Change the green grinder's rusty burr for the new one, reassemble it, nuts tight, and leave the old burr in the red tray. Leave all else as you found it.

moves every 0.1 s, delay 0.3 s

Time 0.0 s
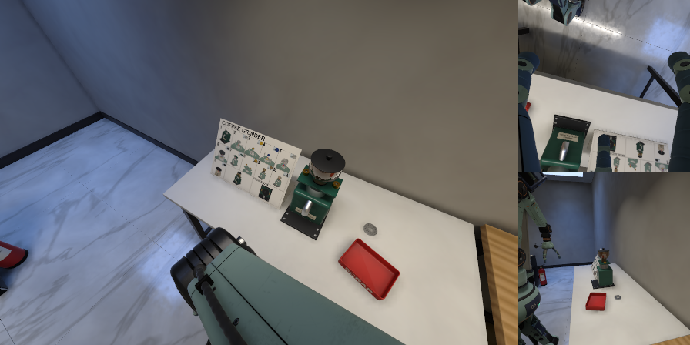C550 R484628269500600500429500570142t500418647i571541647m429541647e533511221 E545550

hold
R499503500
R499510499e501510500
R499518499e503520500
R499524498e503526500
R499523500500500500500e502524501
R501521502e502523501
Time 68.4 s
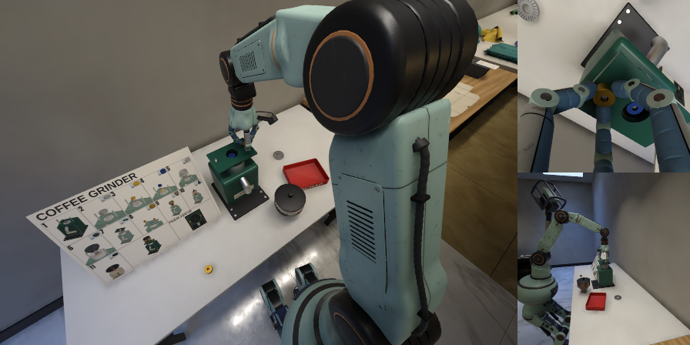C553 R485618371500600500438500422018t500483646i515509646m485508646e525523299 E478553

R500499499500466499500m522495489
R501499499500487500500
hold
R501499500
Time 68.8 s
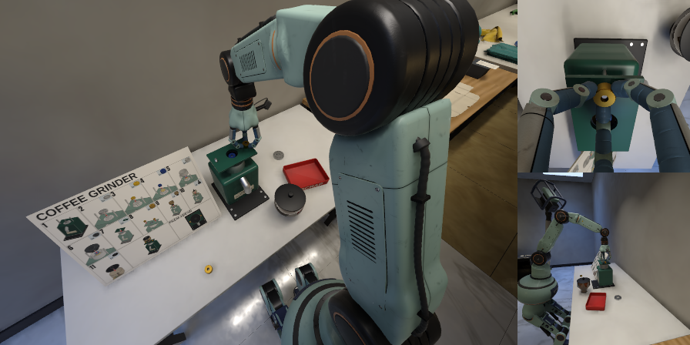C553 R485618370500600500520500402018t500484646i515509647m485508646e525523299 E478553

Rt500511495i484490491m516494492
R501499500500502500500t500504499i494496498m506498498
R501499500500503500500t500499500i501500500m499500500
R501499500500504500500t500497500i502502500m497502500
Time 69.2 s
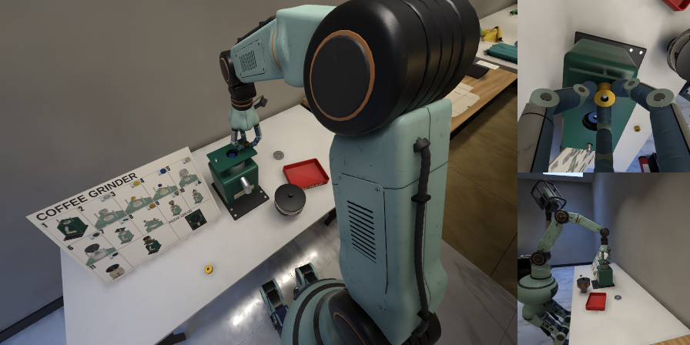C553 R485618370500600500531500405018t500484646i516509647m486509646e525523299 E478553

R501499500500509500500t500495499i504503499m496503499
R501500500500528500500t500493499i505504499m494504499
R500500500500548500500t500494500i504503500m495503500
R500500500500558500500t500497500m497501501
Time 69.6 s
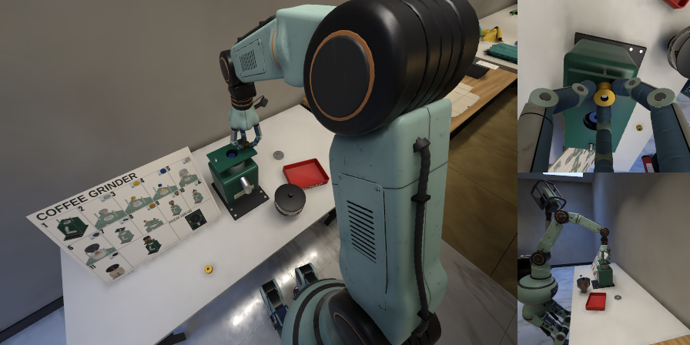C553 R485617371500600500528500404022t500481647i518509647m484509646e525523299 E478553

R500500500500560500500t500500501
R500500500500559500500
R500500500500560500500
R499500500500560500500
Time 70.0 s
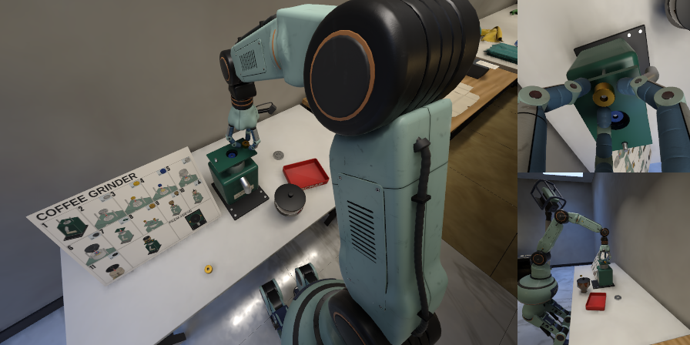C553 R485617371500600500467500406034t500475646i522513647m478513646e525523299 E478553

R500500500501559500500
R500500500501560500500
R500500500500559501500
R500500500500560501500
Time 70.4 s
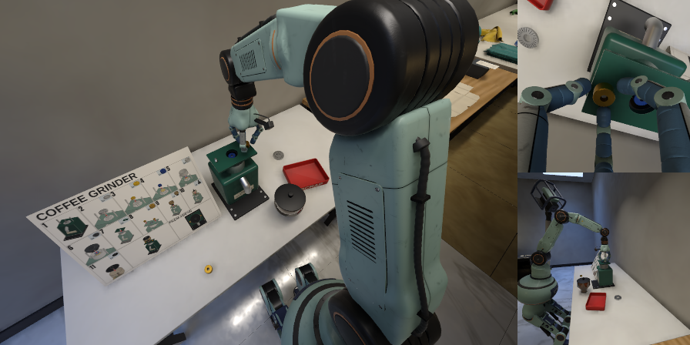C553 R485617371500600500406500467034t500475647i522513647m478512647e524523300 E478553

R500500500500561500500
R500500500500560500500
R500500500500560500500
R500500500500560500500
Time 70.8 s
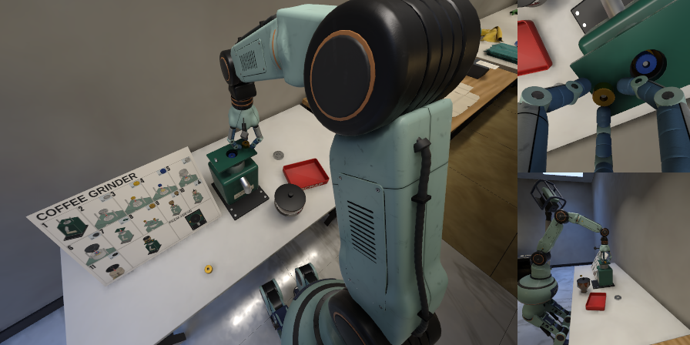C553 R485617371500600500415500552034t500475647i522513647m478512647e525523299 E478553

R500500500501560500500
R500500500501560500500
R500500500501559501500
R500500500500561501500
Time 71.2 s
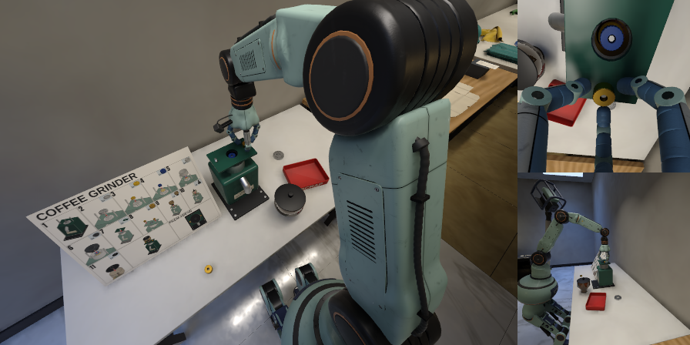C553 R485617370500600500488500599034t500475647i522513647m478512647e524523300 E478553

R500500500500561500500
R500500500500560500500
R500500500501560500500
R500500500501559500500
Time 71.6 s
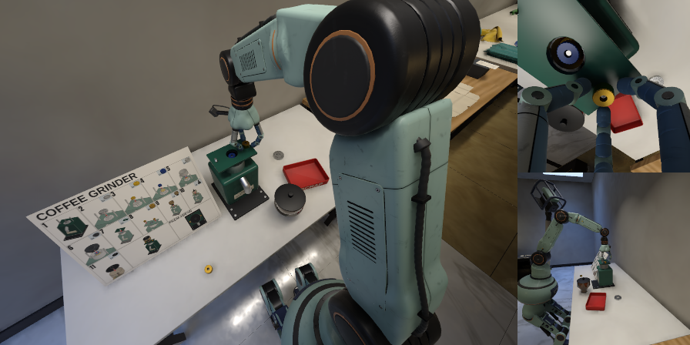C553 R485617371500600500570500571034t500475647i522513647m478512647e525523299 E478553

R500500500501560500500
R500500500500560500500
R500500500500557501500
R500500500500536500500
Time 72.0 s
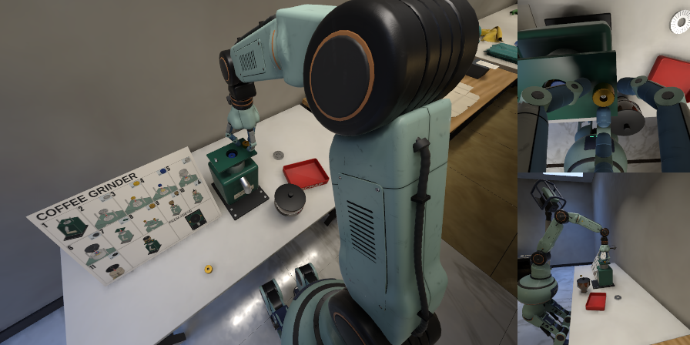C553 R485617371500600500599500490034t500475647i522513647m478512647e524523299 E478553

R500500500500512500500
R500500500500502500500
R500500500
hold
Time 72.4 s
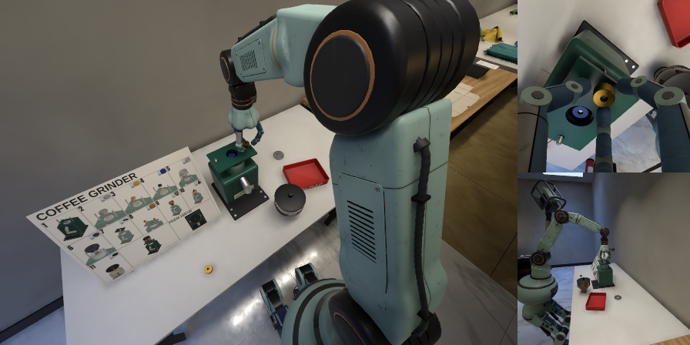C553 R485617371500600500566500425034t500475647i522513647m478512647e524523299 E478553

Rt500506500i496497500m504498500
R500500500500499500500
R500500500500497500500t500506500i495497500m504498500
R500500500500496500500t500506500i495497500m504498500
R500500500500491500500t500504500i495497500m504498500
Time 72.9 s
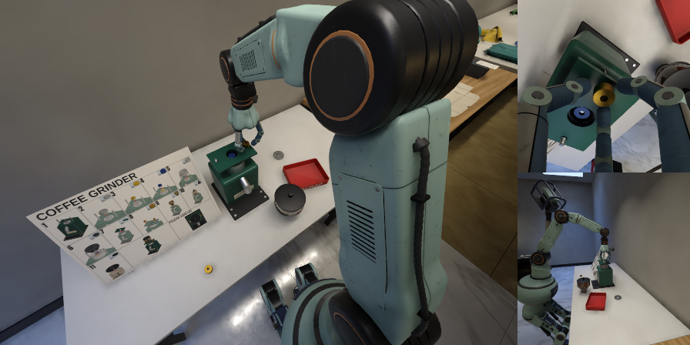C553 R485617371500600500565500424033t500476647i522513647m479512647e524523300 E478553

R500500500500472500500t500500499i499500500m504497500
R500500499500452500500t500505498i496498498m503498499
R500501499500443500500t500511495i488493494m511494494
R500500500500440500500t500518492i481489489m518491489
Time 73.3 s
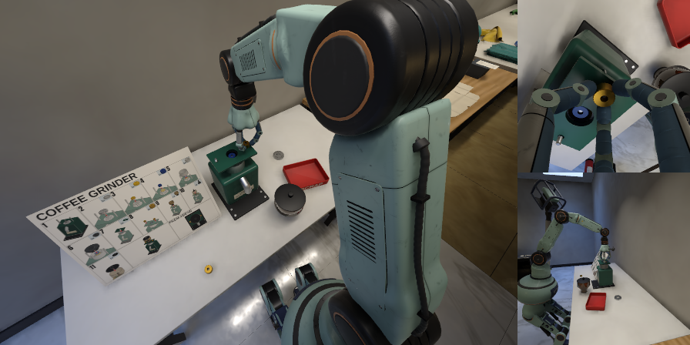C553 R485617371500600500570500429022t500482648i517510647m483510647e524523299 E478553

R501500500500440499500t500519491i480487487m520490488
R501500500500440499500
R501500500499441500500m520491488
R501499500499440500500i482486488
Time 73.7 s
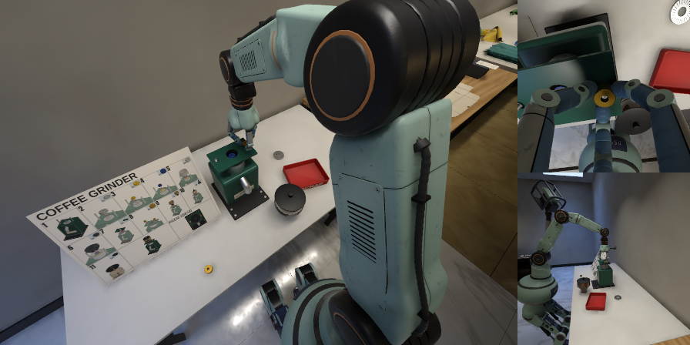C553 R485617371500600500600500500019t500483647i515510647m484508646e525523299 E478553

R501499501500439500500
R501500501500440500500
R501499501500440499500
R500499501500440499500
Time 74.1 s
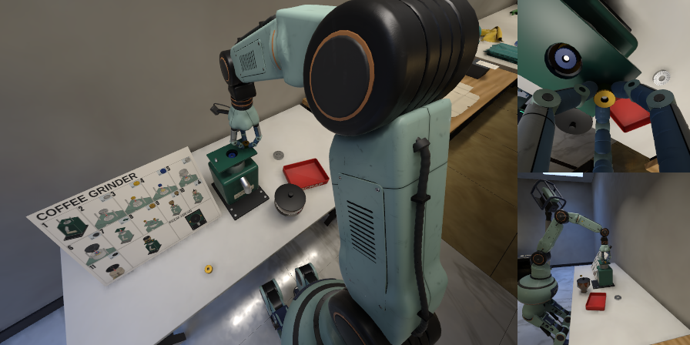C553 R485617370500600500562500578018t500484647i515510646m484508646e525523299 E478553

R500500501500440500500m520492489
R500499501500440500500
R500499501500440500500
R499500501500440500500
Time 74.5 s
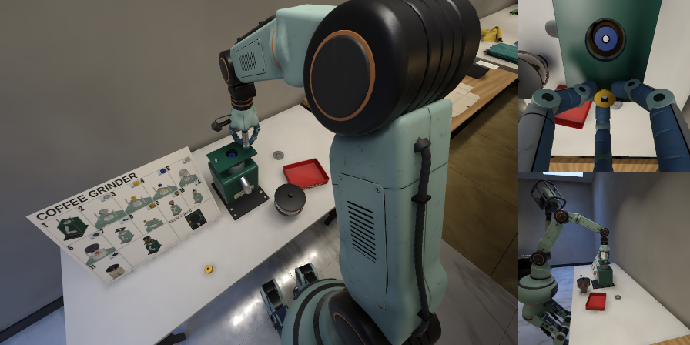C553 R485617370500600500478500597018t500484647i515509646m484508646e525523299 E478553

R499499501500441500500
R499499501500440499500
R499500500500439499500
R499499500500441500500
